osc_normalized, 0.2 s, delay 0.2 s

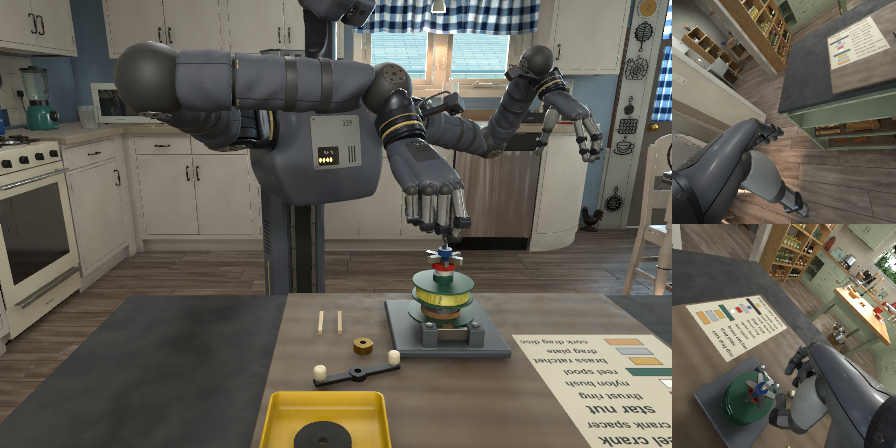R 559 -104 152, 1 6 -100, 99 -16 0, 17, tips 17 24 107, 17 70 108, 7 43 74, -10 40 65, -21 39 59. L 378 426 211, 0 0 -100, -100 0 0, 96, tips 15 12 123, 21 -106 124, 4 -106 125, -13 -107 122, -28 -104 102. Base. Camera 989 -514 344, -83 49 -28, 51 86 0

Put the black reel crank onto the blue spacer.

[0.054, -0.245, -0.132, -0.011, 0.004, -0.013, 0.64, 0.000, 0.000, 0.000, 0.000, 0.000, 0.000, 0.000, 0.000, 0.000, 0.000, 0.000, 0.000, 0.000, 0.000, 0.000, 0.000, 0.000, 0.000, 0.000, 0.000, 0.000, -1.00, 0.000, 0.000, 0.000, 0.000, 0.000, 0.000, 0.000, 0.000, 0.000, 0.000, 0.000, 0.000, 0.000, 0.000, 0.000, 0.000, 0.000, 0.000]
